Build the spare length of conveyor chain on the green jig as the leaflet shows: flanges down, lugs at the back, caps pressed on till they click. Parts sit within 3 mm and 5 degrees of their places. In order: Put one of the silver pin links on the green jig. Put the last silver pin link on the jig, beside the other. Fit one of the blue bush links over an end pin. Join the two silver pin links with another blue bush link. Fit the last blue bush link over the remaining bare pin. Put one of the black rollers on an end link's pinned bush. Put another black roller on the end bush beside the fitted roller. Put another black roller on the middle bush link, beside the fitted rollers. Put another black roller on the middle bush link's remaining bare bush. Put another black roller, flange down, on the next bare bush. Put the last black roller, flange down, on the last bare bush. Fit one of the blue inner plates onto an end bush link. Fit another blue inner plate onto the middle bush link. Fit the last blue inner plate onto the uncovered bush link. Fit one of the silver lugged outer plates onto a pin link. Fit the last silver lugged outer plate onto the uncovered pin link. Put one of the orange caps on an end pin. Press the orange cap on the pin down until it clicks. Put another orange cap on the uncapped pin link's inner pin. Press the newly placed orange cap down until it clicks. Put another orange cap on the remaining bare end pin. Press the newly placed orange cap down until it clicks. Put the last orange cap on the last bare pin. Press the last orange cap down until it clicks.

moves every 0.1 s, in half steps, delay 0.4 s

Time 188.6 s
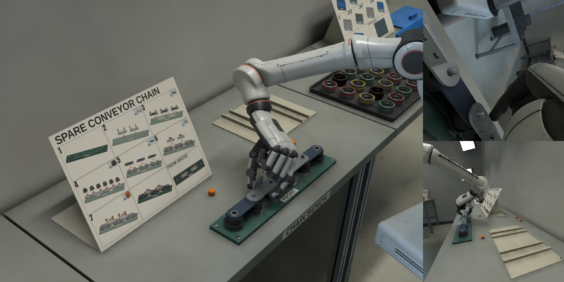C533 R540730547469586459579499438027t522534676i522600678m509563598r487557589l469556580e624638561

Rm500500503r500500503l501499502
R503500499m500500503
R504500501m500500503
hold
hold
hold
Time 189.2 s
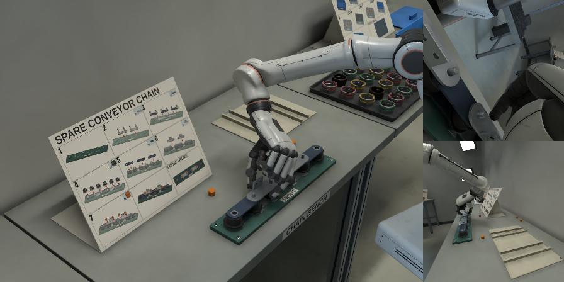C533 R540730547469586459579499438027t522533676i522600678m509562604r486557594l470556584e624638561

R503480499
R503462499
R503444499
R503438499
R503444499
R501460498
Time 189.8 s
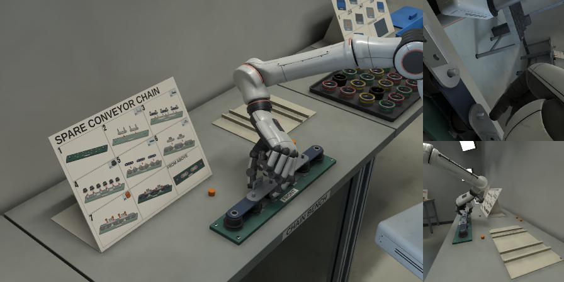C533 R540728547469586459579499438027t522533676i522600678m509562605r486557594l470556584e626637560

R501480498
hold
hold
hold
hold
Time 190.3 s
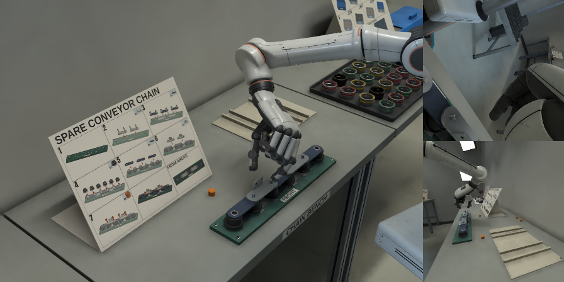C533 R540714548469586459579499438027t522533676i522600678m509562605r486557594l470556584e628635560

Rt499498501i499502501
Rt499488503i499514503
Rt499472503i499528502
Rt500465500i500539498
Rt501467497i501528497
Rt500478496i501517496
Rt500489497
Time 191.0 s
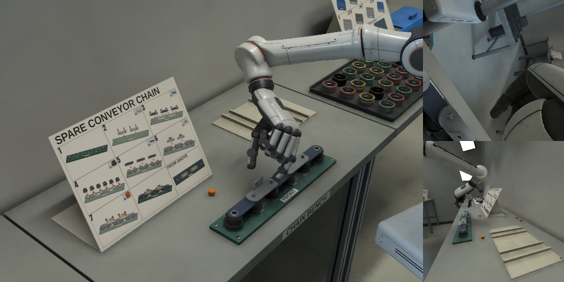C533 R540714547469586459579499438049t521519679i521617681m509562605r486557594l470556584e628636560

hold
hold
hold
hold
hold
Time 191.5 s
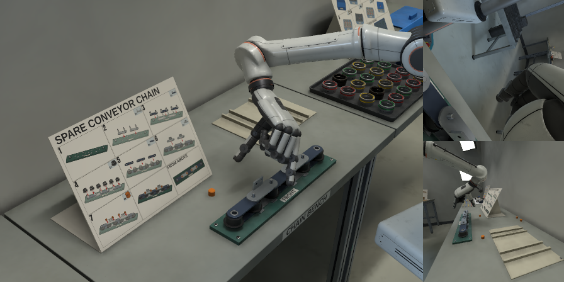C533 R540714547469586459579499438098t521484675i521644678m509562605r486557594l470556584e628636560

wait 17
R523494506t500511502i500495501
R545492511500498500500t500517502i500490501
R567494519501496498500t500515501i500491500
R580500525502496497500t500510500i500494499
R589506526502494497500t500510500i500493499
R595508528502490497500t500511500i500491500
R596510529503488495500t500510500i500490500
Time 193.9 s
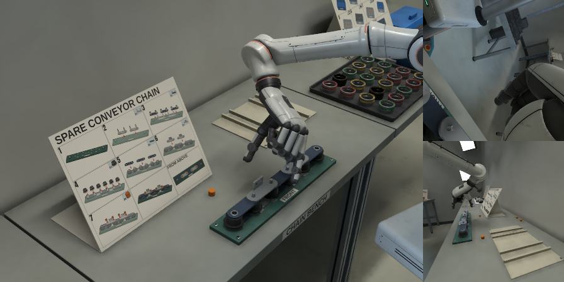C533 R548714550469586459580499439077t522500677i521633679m509562605r486557594l470556584e635632559

R598512527504488493500t500509500i500490500
R597516524507486493500t500508498i500490499
R595514520507484493500t500509494i500490493
R598514515507484493500t500509487i500488484
R601514508507482493500t501508484i502489480
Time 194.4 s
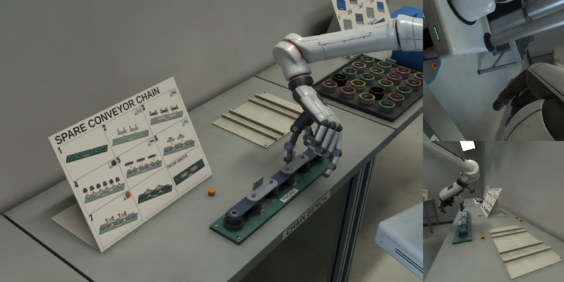C533 R574716557473587459584500446055t522515677i522619679m509562605r486557594l470556584e650625556

R599512499507480493500t500503492i502490487
R595512499507480493500t501505491i502491495
R574510519510478492500t502509494i501497499
R544506546510476492500t501506495i500497500
R502506569510474492500t500501498
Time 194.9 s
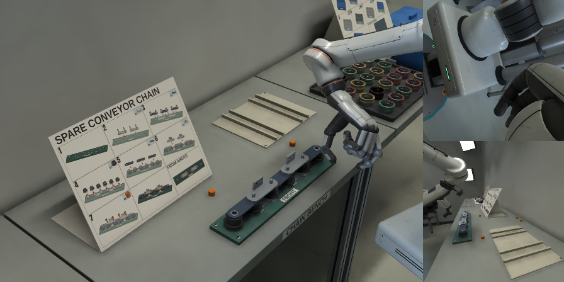C533 R601720560482590461591501459031t522529661i523600657m509562605r486557594l470556584e666621549

R465506580512474493500t500499500i500498500
R446508584513472495500t500502500
R443508582514472497500i500498499r500500499
R442510579514472500500t501505498i501496498m500500497r500500497l500500498
R442510579514470500500t500501500i500499500m499500500r500501500l500500501
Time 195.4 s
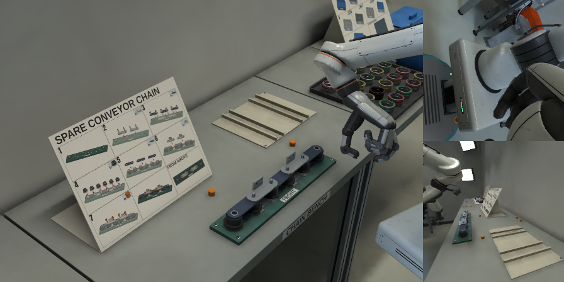C533 R608722574493594466598500480022t523535655i524594657m509562605r486557594l470556584e664622551

R441510576515468503500t501501500i500501500m500500501r500500501l500500501
R443512575517468504500t500500501
R443512570517468504500
R444514569516468506500
R446516565516468508500
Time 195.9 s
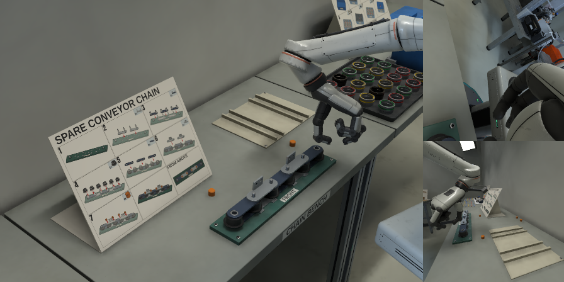C533 R593725596503597475600499508017t524539654i524593656m509562605r486557593l470556585e646627560

R452518561516468508500
R456518555516470508500
R462522546513472509500
R472524532510476507500
R485522519508484506500
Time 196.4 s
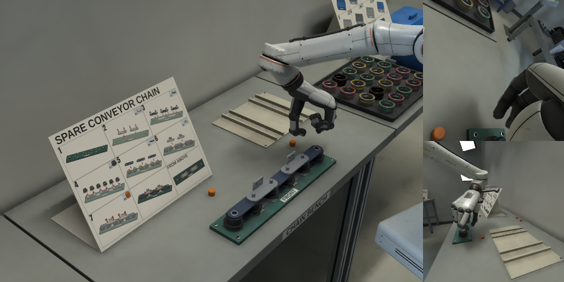C533 R578730615506599489593499538017t524539655i524594656m509562605r486557594l469556585e635632563

R494512508506492506500
hold
hold
hold
R498512499
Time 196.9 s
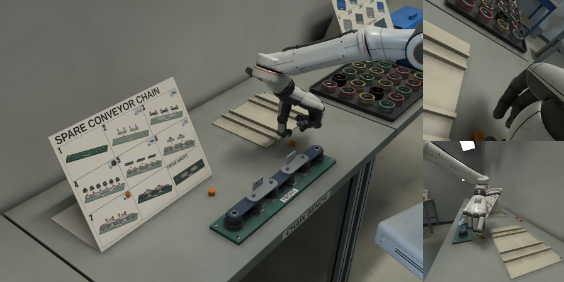C533 R571736623503600496584500554017t524539655i524594656m509562605r486557594l469556585e633634563

R498524496
R501534496
R502534497
R503530499
R503522499
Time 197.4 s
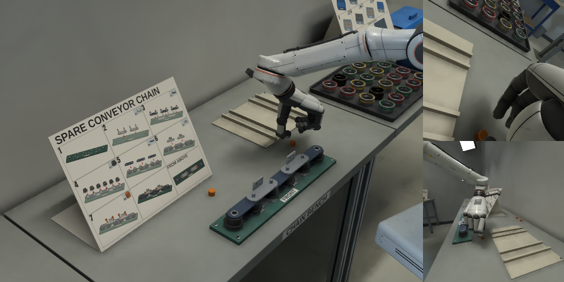C533 R571739623502600497584500554017t524539655i524594656m509562605r486557594l469556585e632634564

R503510499
hold
hold
R503498499t500504500i500498501
Rt500506500i500496501
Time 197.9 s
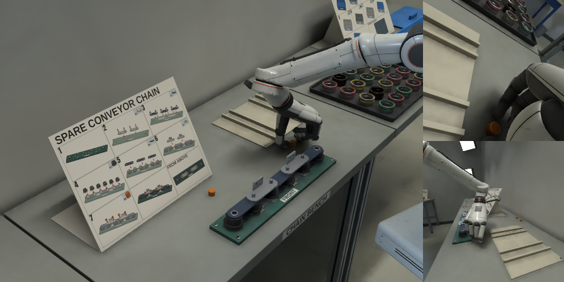C533 R571746623502600497584500554017t524539655i524593656m509562605r486557594l469556585e630636565

Ri500495500
Ri500495500
Rt500501500i501495500
Rt500501500i501495500
Rt500503500i501495500
Rt500504500i500495500
